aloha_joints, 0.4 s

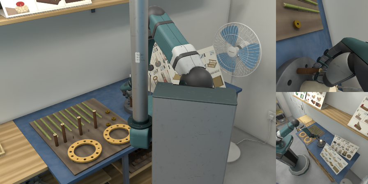R joints -39 56 106 -26 -40, 520 366 951, 43 -15 -89, 34 94 0, 8, tips 15 33 125, 24 56 126, 7 55 127. Torso joints 825. Base. Camera -846 -12 1764, 85 21 -48, 23 -97 -2
[-0.689, 0.972, 1.849, -0.457, -0.698, 0.08, 0.015, 0.033, 0.125, 0.024, 0.056, 0.126, 0.007, 0.055, 0.127, 0.825, 0.000, 0.000, 0.000]

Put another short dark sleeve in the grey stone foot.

[-0.689, 0.971, 1.850, -0.457, -0.699, 0.08, 0.015, 0.032, 0.125, 0.024, 0.057, 0.126, 0.008, 0.056, 0.126, 0.825, 0.000, 0.000, 0.000]
